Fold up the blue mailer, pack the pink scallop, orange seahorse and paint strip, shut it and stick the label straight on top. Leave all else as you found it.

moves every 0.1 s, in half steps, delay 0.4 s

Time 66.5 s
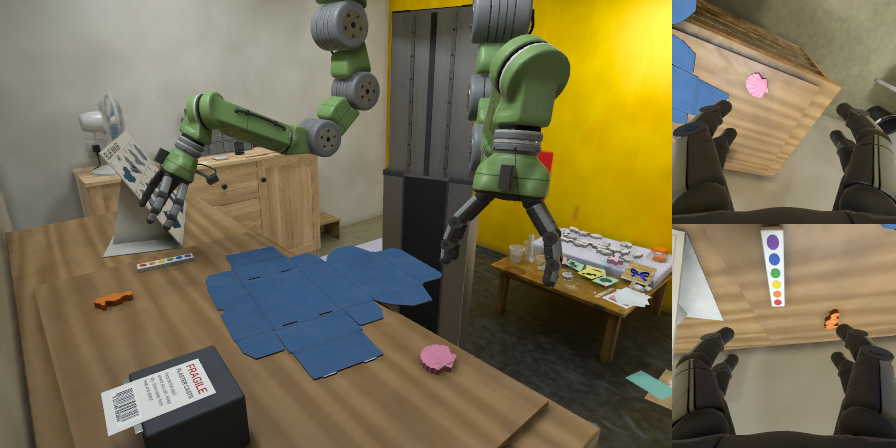C519 R399571480452583473550500413111t518437647i518564647m482564647r482436647e488541542 L554562387489598483585500447113t518565647i518435647m482435647r482565647e578536464

R595528456521476472500t500506500i500489498m500489498r500512496 Lt500494500i500511497m500511497r500489497
R594528454522476474500t500507500i500489494m500489494r500512492 Lt500492500i500511493m500511493r500489493
R590526456520478475500t500508500i500488488m500488488r500512485 Lt500491499i500512487m500512487r500488487
R573522466515482478500t500509497i500488486m500488486r500511487 Lt500491497i500512486m500512486r500488486
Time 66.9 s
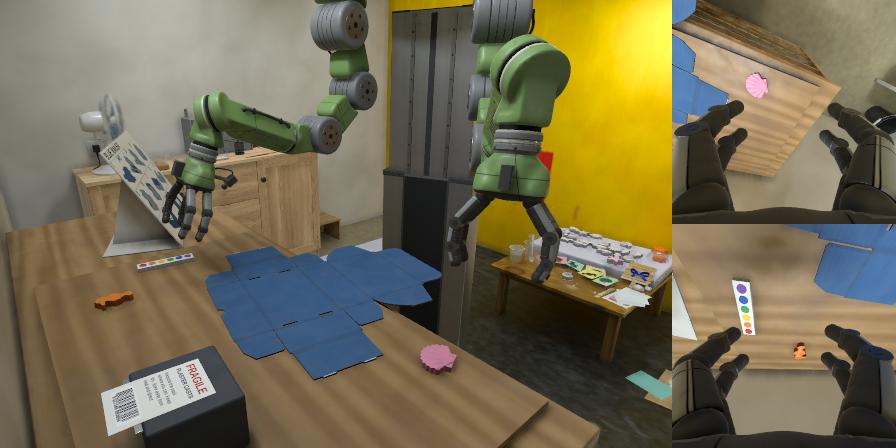C519 R417577471469593480562503422091t518445647i518552647m482552647r482449647e488539539 L554562387489598483585500447092t518556647i518448647m482448647r482552647e578536464

R551514476510488485500t500509493i500489489m500489489r500510491 Lt500491493i500511490m500511490r500489490
R528508489505494493500t500509490i500490494m500490494r500510497 Lt500491491i500504496m500504496r500496496
Rt500511487i500490498m500490498r500511499 Lt500489487i500503499m500503499r500497499
Rt500511490i500488500m500488500r500512500 Lt500489490
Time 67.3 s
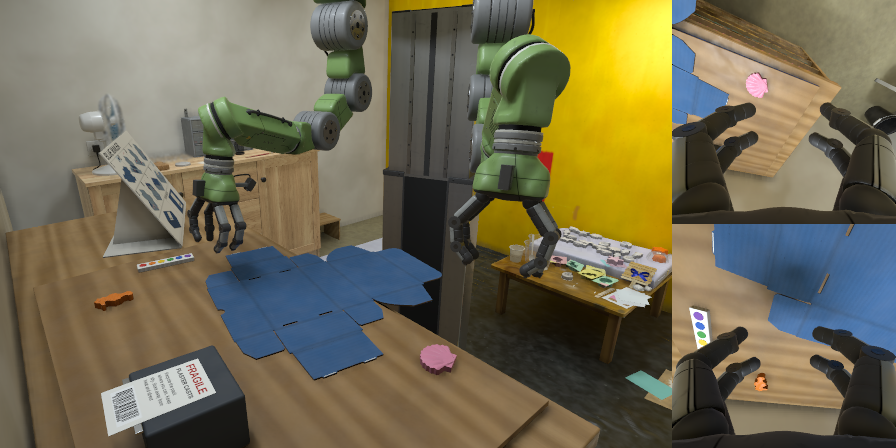C519 R436584462489599490574502433067t518453647i518537639m482536639r482466636e487535532 L554562387489598483585500447066t518546646i518464637m482464637r482536637e578536464

R499498503499500498500t500509494i500488500m500488500r500512500 Lt500493497i500503499m500503499r500497499
Rt500507498i500488500m500488500r500510500 Lt500498504i500512496m500512496r500488496
Rt500507500i500495500m500495500r500505500 Lt500506503i500501500m500501500r500499500
Rt500510500i500495500m500495500r500504500 Lt500501497i500498501m500498501r500502501
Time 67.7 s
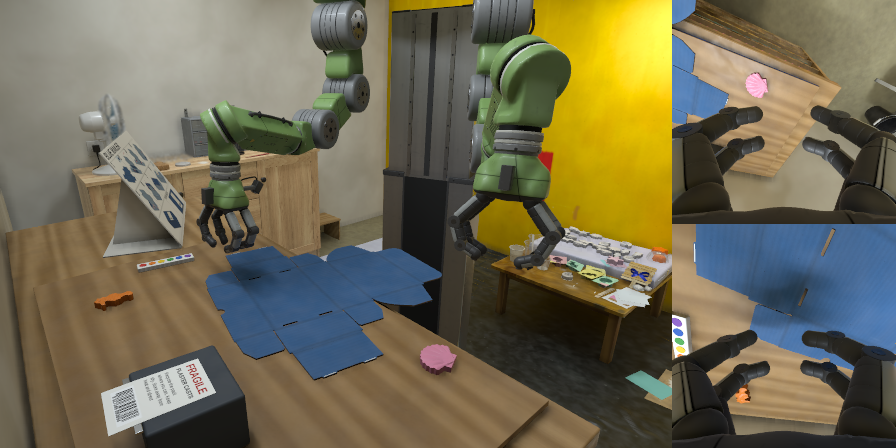C519 R441585459494600494577501436041t518467634i518524630m482524630r482478630e487533528 L554562387489598483585500447046t518533634i518471631m482471631r482529631e578536464

Rt500512500r500502500 Lt500498495
Rt500503500i500499500m500499500r500501500
Rt500501499i500494498m500494498r500505498
Rt500503500i500499500m500499500r500501500 Lt500499500
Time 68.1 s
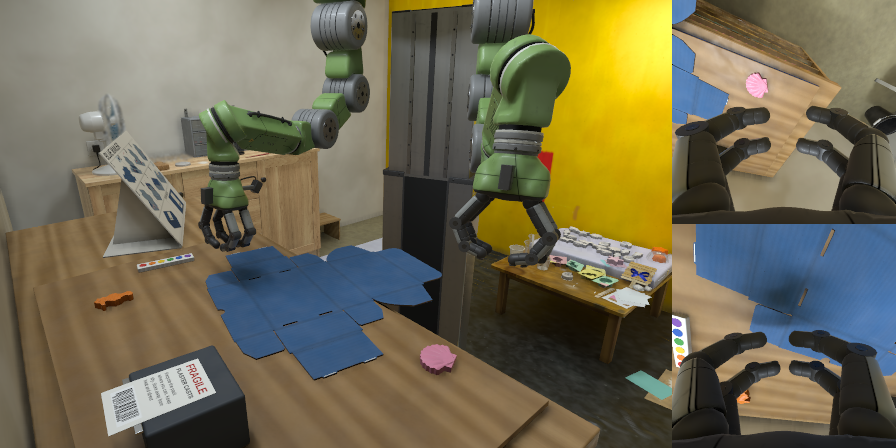C519 R441585459494600493577500436020t518477631i518513631m482513631r482488630e486533528 L554562387489598483585500447039t518532635i518477629m482477629r482523629e578536464

Rt500506500r500500501 Lt500499500 B500499497
Rt500501500m500501500r500499500 B502495485
Rt500503500m500501500r500498500 B506489466
Ri500501500m500501500r500499500 B509484449
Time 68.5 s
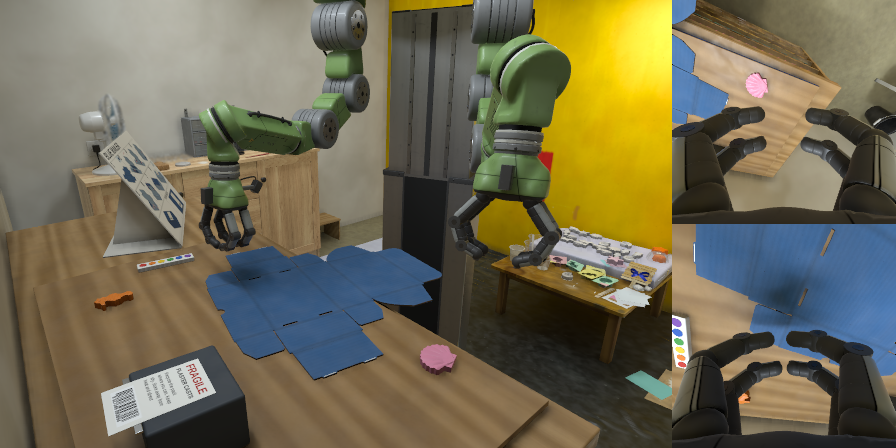C519 R441585459494600493577500436009t518484630i518509630m482509630r482491630e486533528 L554562387489598483585500447039t518528630i518473630m482473630r482527630e578536464

B510481442
B509481445
B507485456
B504492475
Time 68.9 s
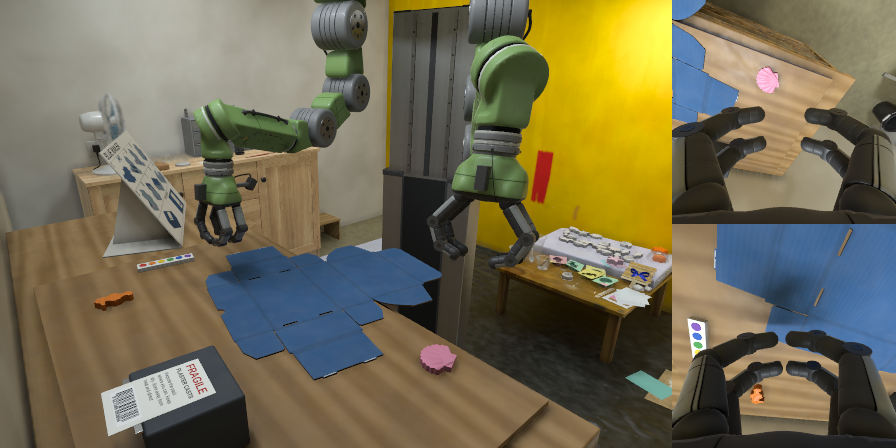C519 R434585467493600494573501431005t518488631i518510631m482509630r482490630e483533531 L543562387487598484581501442039t518528630i518473630m482473630r482527630e572536463

hold
hold
hold
hold
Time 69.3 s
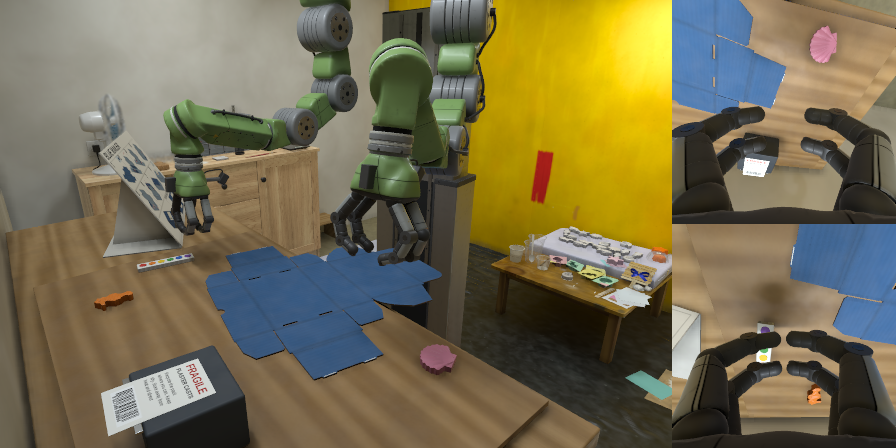C519 R414586486494600494562499422004t518490631i518510630m482510630r482490630e474533543 L510562392487598485572500431039t518528630i518473630m482473630r482527630e551536463

hold
hold
hold
hold
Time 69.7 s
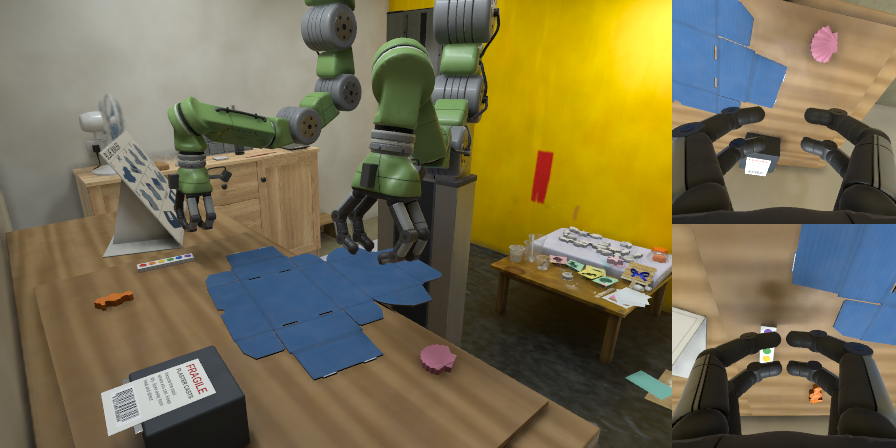C519 R417585486493600495562500421004t518490631i518510630m482510630r482490630e474533545 L512562392485598486572501431039t518528630i518473630m482473630r482527630e550536463

hold
hold
R515500494 L503504505503488501500
R529504486 L500510512505472502500
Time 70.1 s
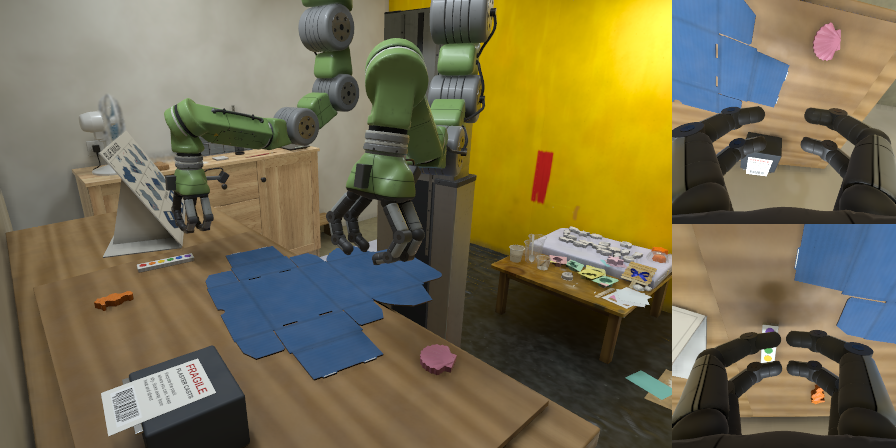C519 R415585487493600495562500421004t518490631i518510630m482510630r482490630e474533544 L510562392486598486572500431039t518528630i518473630m482473630r482527630e550536463

R553510472 L499520519511452503500
R575512462 L502526524514438504500
R589512454 L504530528514430504500
R593512452 L506530527514428504500
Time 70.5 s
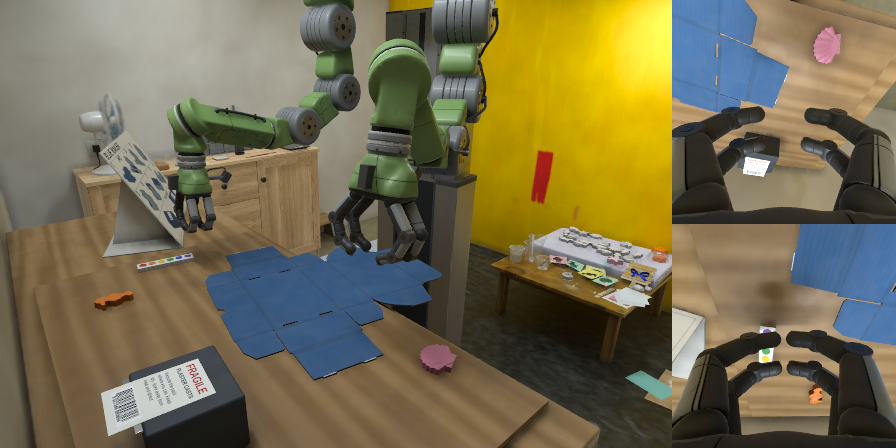C519 R417585485493600495562500421004t518490631i518510630m482510630r482490630e474533545 L511563393486598486576501435039t518528630i518473630m482473630r482527630e550536463

R593514450 L504530528515428506500
R592516451 L501528527515428506500
R592514451 L501530527514428504500
R590514452 L503530526515430503500e505502513
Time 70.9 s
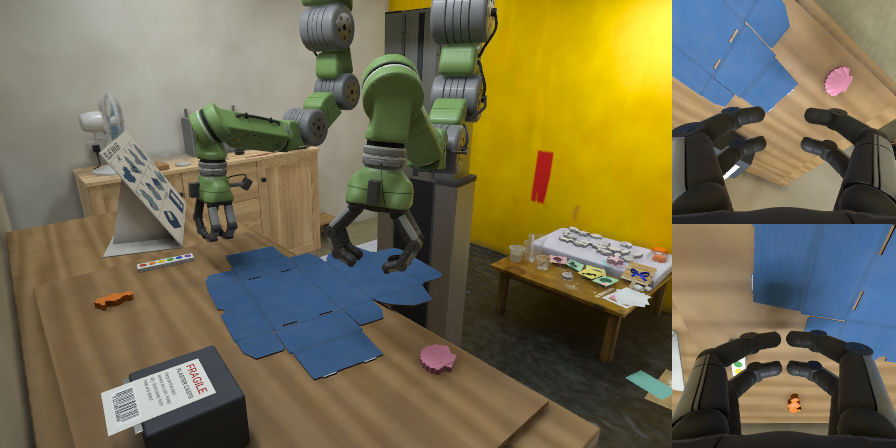C519 R432588477493600495562500421004t518490631i518510630m482510630r482490630e479534544 L511568397489599490596508473039t518528630i518473630m482473630r482527630e551536467

R590514452 L504530528515428503500e507506512
R583512456 L504530528513428502500
R565508468 L503530526512428500500
R543504478 L503528526513428499500
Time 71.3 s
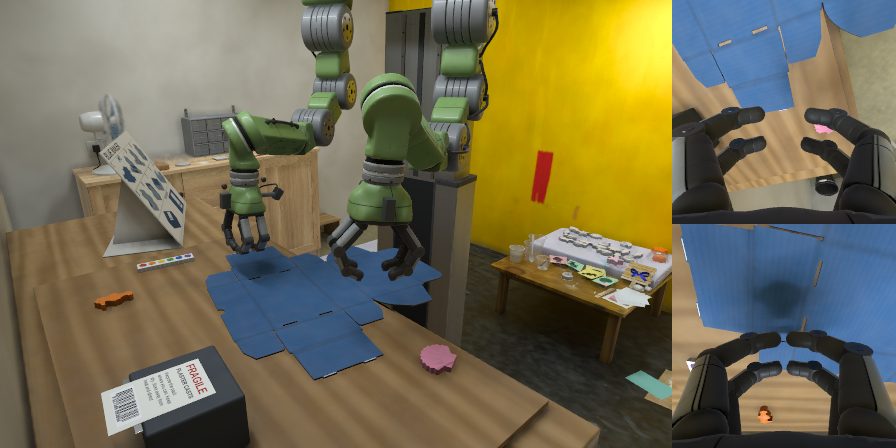C519 R451591466493600495562501421004t518490631i518510630m482510630r482490630e484534541 L512575402490599495596511525039t518528630i518473630m482473630r482527630e552536470

R522502490 L502528529512428498500
R506500499 L502530529510428494500
L500530528510428494500
L501528527512428493500
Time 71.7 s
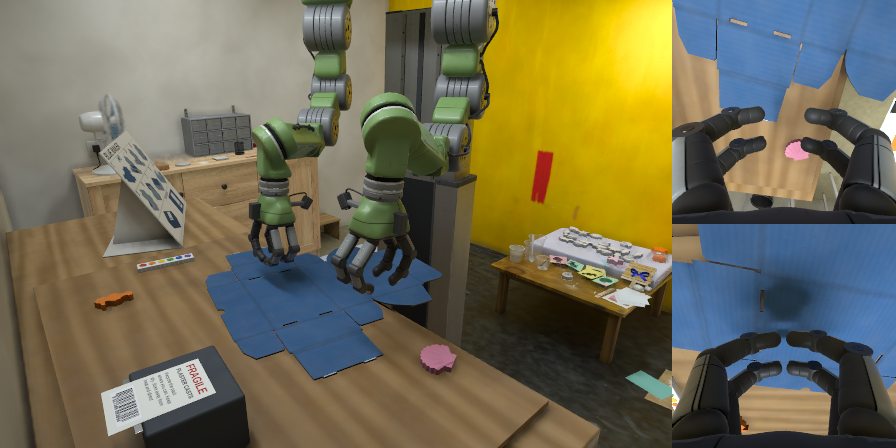C519 R466593458493600495562501421004t518490631i518510630m482510630r482490630e488534537 L513581407491600500571507570039t518528630i518473630m482473630r482527630e554537474

L502530529513428495500
L503530526510428494500
L504530528510428494500e505504509
L503528526510430494500e504506507
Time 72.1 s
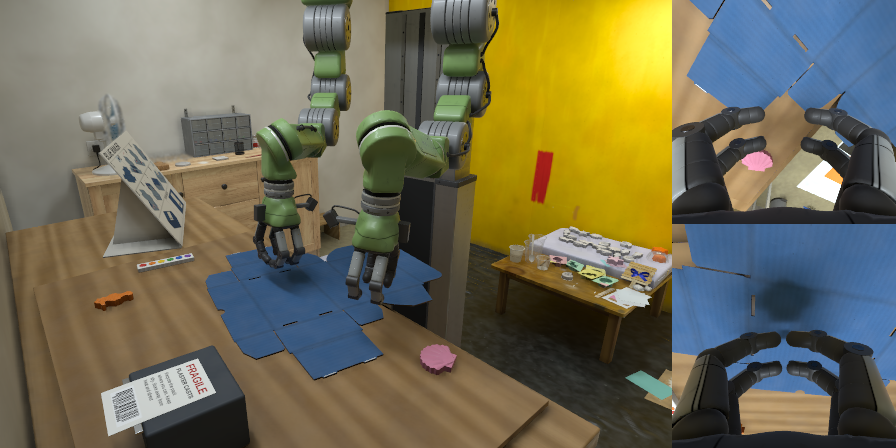C519 R468594457493600495562500421004t518490631i518510630m482510630r482490630e489534536 L513588413494600504528498596039t518528630i518473630m482473630r482527630e555536477

L503522521510444497500
L502516515507460496500
L500508509503480498500
hold
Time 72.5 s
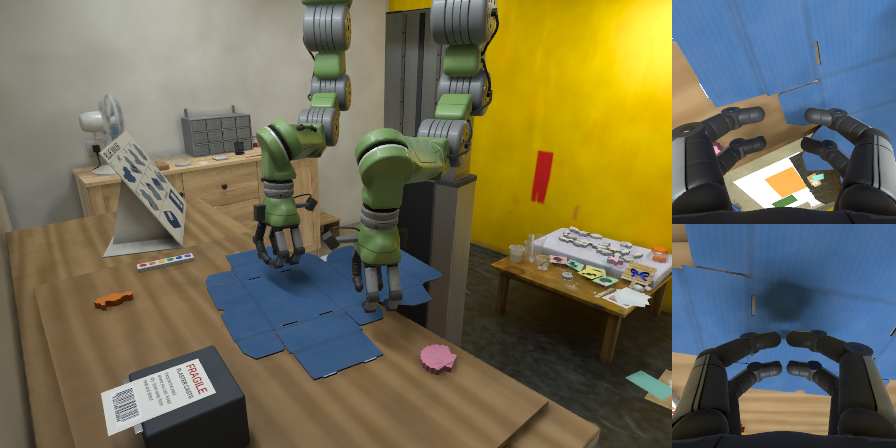C519 R468594457493600495562500421004t518490631i518510630m482510630r482490630e489534536 L514594418495599510477489597039t518528630i518473630m482473630r482527630e555536479

hold
hold
hold
hold
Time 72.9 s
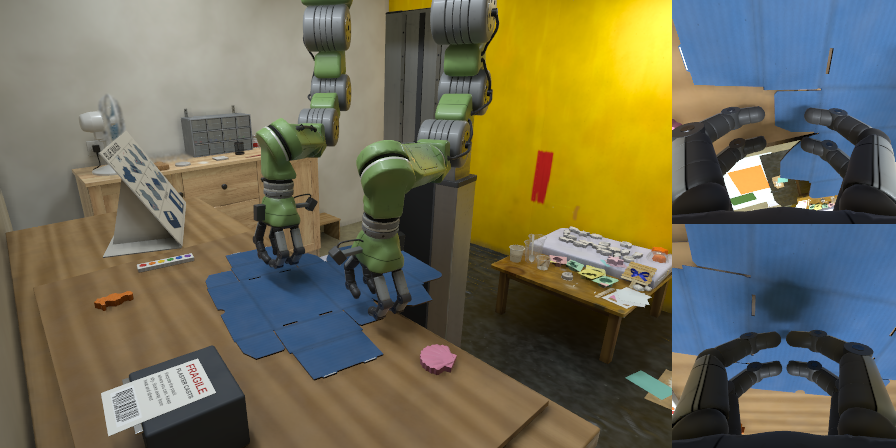C519 R468594457493600495562500421004t518490631i518510630m482510630r482490630e489534536 L514597421494599513454486588039t518528630i518473630m482473630r482527630e556536480

R499500503
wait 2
R499498503
hold
R499502503 L500500504500498500500
R501518502 L500512504
R501534502 L498528505
R501546502 L499536507
R501550502 L499534507
R501544502 L498522505
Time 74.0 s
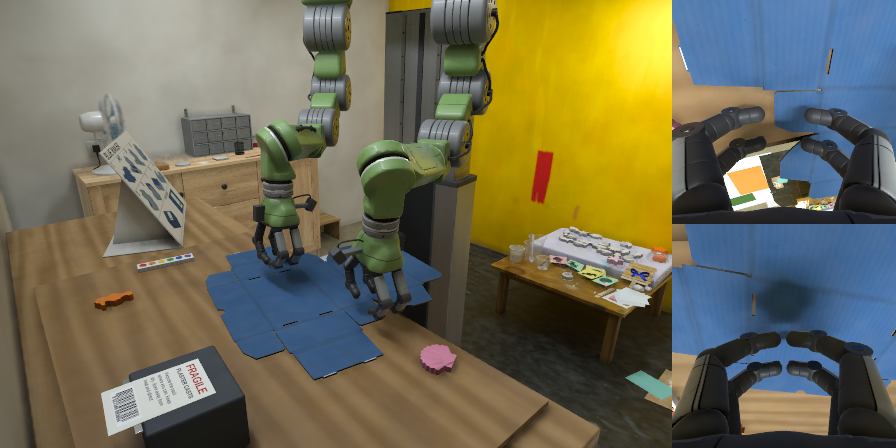C519 R467594457493600495562500421004t518490631i518510630m482510630r482490630e489534536 L514597421494599513454486588039t518528630i518473630m482473630r482527630e556536480

R502536503
R500532504
R501540506
R501540506t500499502i500500502m500498499r500502499 L496500505
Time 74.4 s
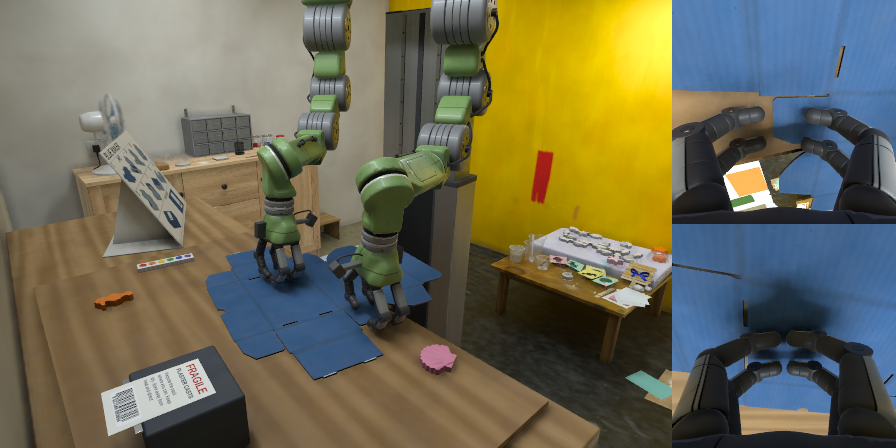C519 R467604457493600495562500421004t518490631i518510630m482510630r482490630e488536535 L514604421494599513454486588039t518528630i518473630m482473630r482527630e556538480

Rt500501502i500497501m500494497r500506497 L492502509
Rt500504501i500493499m500491495r500509495 L489502513
Rt500505501i500492499m500491495r500509495 L489500513
L492494509506500503500
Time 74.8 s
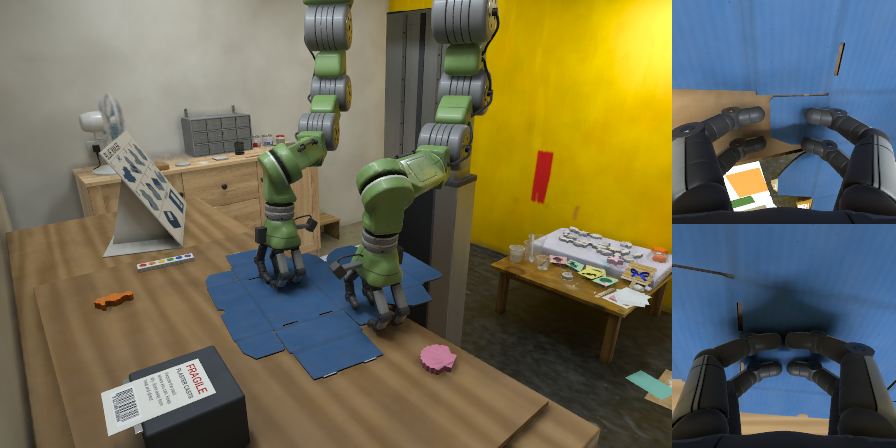C519 R467605456493600494562499422003t518490627i518509627m482510630r482490630e488537534 L514604422494599512454486588039t518528630i518473630m482473630r482527630e556538480

Rr500507497 L492486507513500507500
Rt500502503 L494478506520500512500i500504499m500504499
Ri500497502m500494498r500506498 L492474507524500514500i500506498m500506498
L492472509529500516500i500507498m500507498
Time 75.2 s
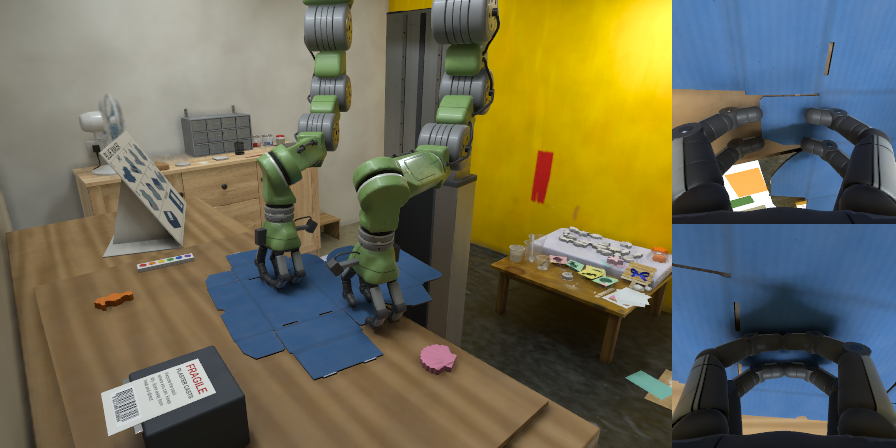C519 R467606456494600494562499422000t518493624i518506624m482506627r482494627e488537534 L512604425494599512454486588042t518528630i518470631m482470631r482527630e557538482

Rt500501503m500495498 L488468516531500515500i500509498m500509498
Ri500498502r500505498 L481468527526500513500m500510497
Rm500496498 L473470543520500512500i500511498m500511498
L464480559m500511498
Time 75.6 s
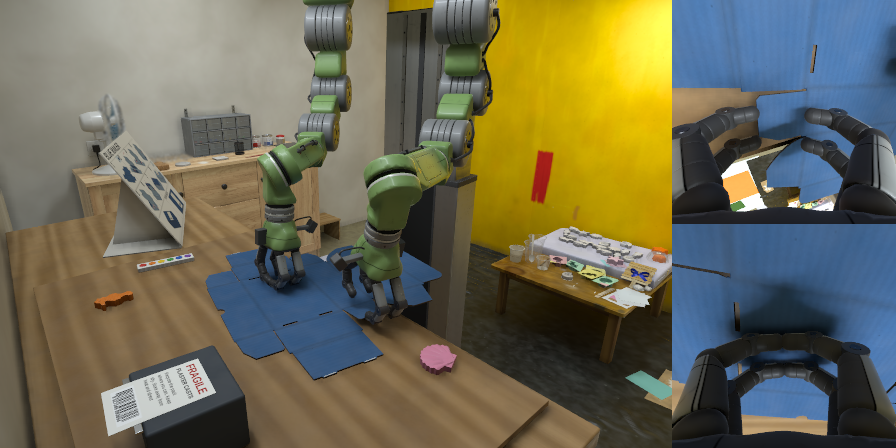C519 R467606456494600494562499422000t518493624i518505624m482506628r482494627e488537534 L512599426486596525455471585045t518528630i518467632m482467632r482527630e556536478

Rt500501504 L458494572510502501500i500507500m500508501
Ri500499503m500496499r500504499 L456510573507502501500i500501503m500501504e505512536
L461524566i500496505m500496505
L469534554i500494503m500495504
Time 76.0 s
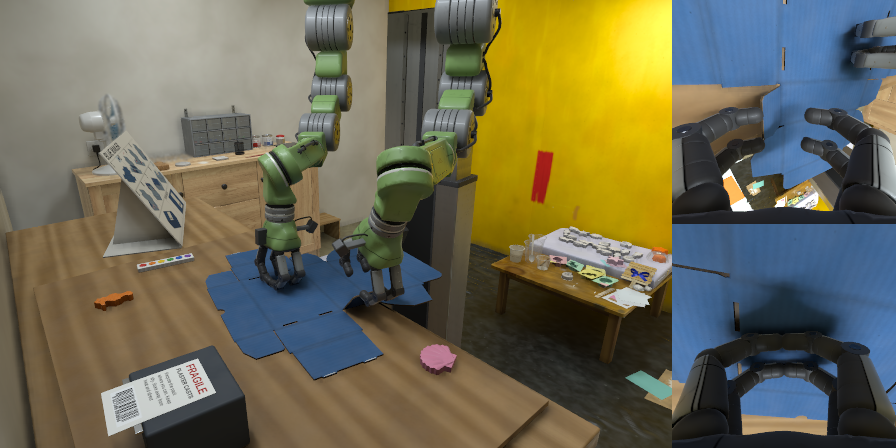C519 R467606456493600494562499422000t518493624i518505624m482506628r482494628e488537534 L510591430478590538458456579037t518528630i518475628m482475627r482527630e556530475

Rt500500504m500496499 L474540544i500494502m500495503
Ri500499503m500497499r500503499 L481542531m500495502
L487534519500500500500i500497500m500496501
Ri500500503 L497512499497500499500m500496500
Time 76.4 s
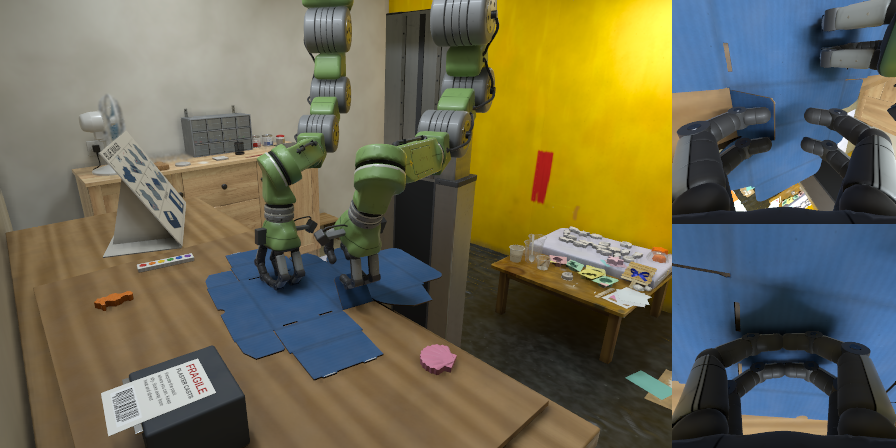C519 R467606456494600494562499422000t518493624i518505624m482506628r482494628e488538534 L502592445478589541459454578033t518527631i518478630m482478630r482527630e557532482

Rt500499504 L506490485494500497500
L513474470483500491500
L519468460473500485500
L522484453464500481500
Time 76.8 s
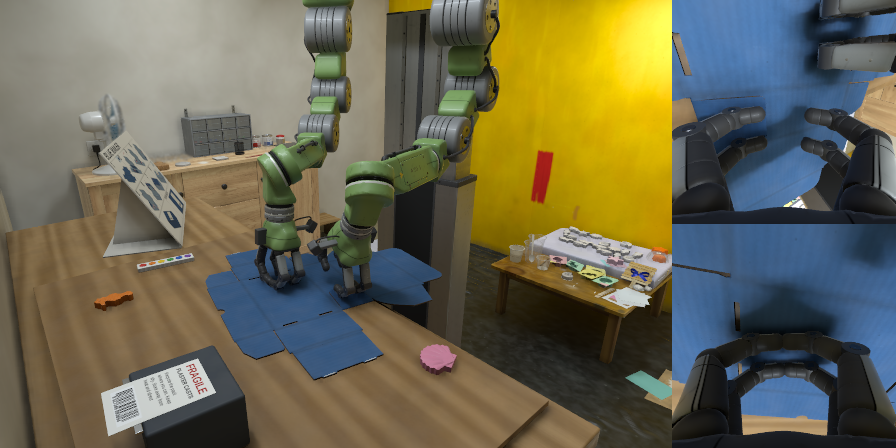C519 R467606456494600494562499422000t518493624i518505624m482506628r482494628e488537534 L499600450478589541459454578038t518528630i518473631m482474631r482527630e557535486

L524506452458500475500
L520524454457500476500m500501499
L519534460460500479500
L512536473471500484500
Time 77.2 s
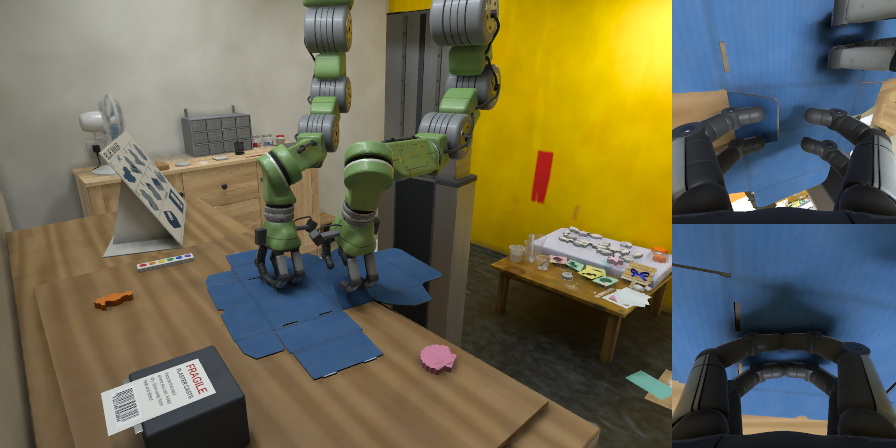C519 R467606456494600494562499422000t518493624i518505624m482506628r482494627e488537534 L502595444485595528456468584039t518528630i518473631m482471631r482527630e558533487

L506532483480500488500
L501520493
hold
hold
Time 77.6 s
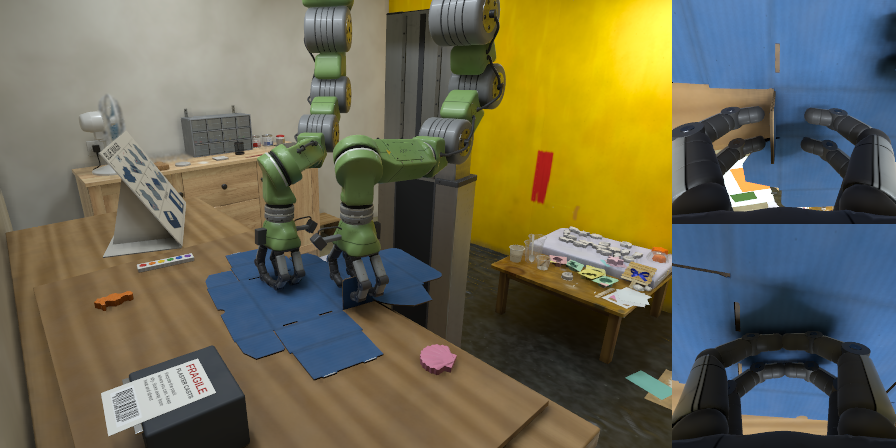C519 R467606456494600494562499422000t518493624i518505624m482506628r482494627e488537534 L507600434500600500453499588039t518528630i518473631m482472631r482527630e559536490

hold
hold
hold
L495504496
hold
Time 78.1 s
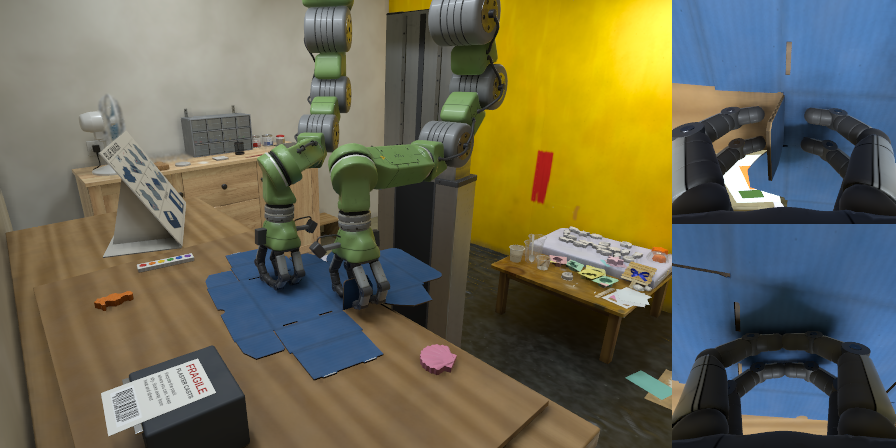C519 R467606456494600494562499422000t518493624i518505624m482506628r482494627e488537534 L508603433503600494453507588039t518528630i518473631m482472631r482527630e560538491

hold
hold
R501516511 Lt500496500i500504500m500504500r500496500
R500492512 L497502499t500495500i500505500m500505500r500495500
R493454516 Li500505500m500505500r500495500
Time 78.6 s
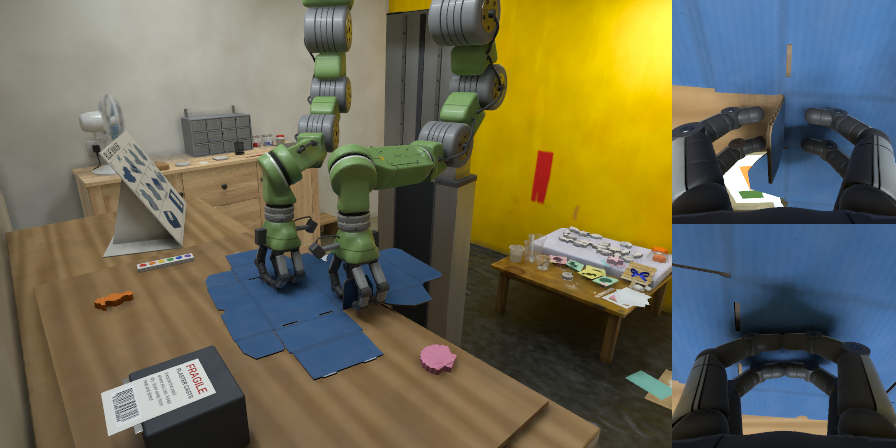C519 R467606456494600494562499422000t518493624i518505624m482506628r482494627e488537534 L508603433503600494453507588039t518528630i518473631m482472631r482527630e559539491

R482418521497500504500t500500502m500498499r500502499 Lt500497500i500505500m500505500r500495500
R458414540495500507500t500498503i500504503m500504503r500496503 Li500505500m500505500r500495500
R436436561493500508500t500498502 L503498505497500499500t500498500i500505500m500505500r500495500
R419454573492500511500m500503502 Lt500497500i500505500m500505500r500495500
R413464574492500511500 L499500503t500497500i500505500m500505500r500495500
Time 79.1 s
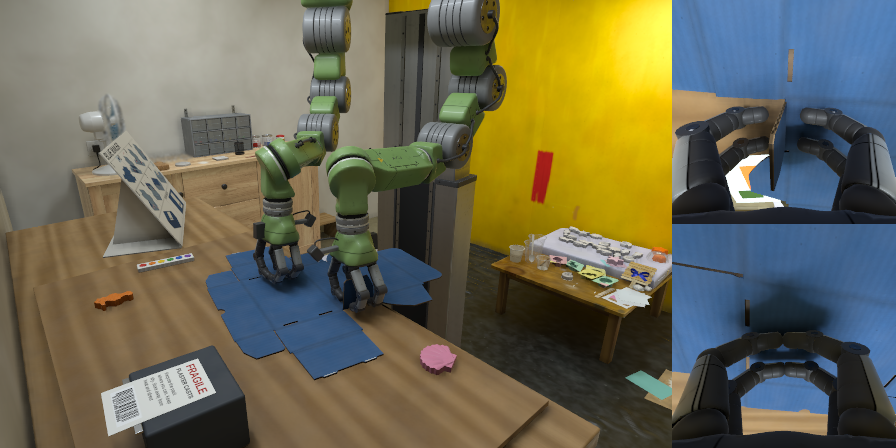C519 R466601457494600495562500421000t518492628i518506628m482506628r482494628e488537536 L507604432503600495453506588030t518523631i518477631m482477631r482522630e559539491

R412468572492500511500r500499500 Lt500496500i500505500m500505500r500495500
R412470572492500511500 Lt500496500i500505500m500505500r500495500
R415468573492500511500 Lt500496500i500505500m500505500r500495500
R416468575492500511500 Lt500496500i500505500m500505500r500495500
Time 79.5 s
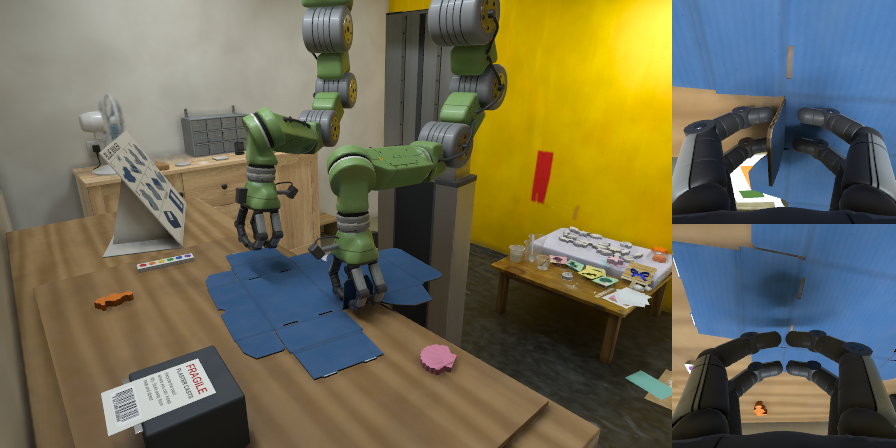C519 R453588469487599490562500421003t518490630i518510630m482510631r482490631e488536546 L507603432503600493453507588021t518520631i518483631m482483631r482517630e560539491

R416468575492500511500 Lt500496500i500505500m500505500r500495500
R413468574493502513500 Lt500496500i500505500m500505500r500495500
R415470573493502513500 Lt500495500i500505500m500505500r500495500
R415470573492500511500 Lt500495500i500500499m500500499r500500499
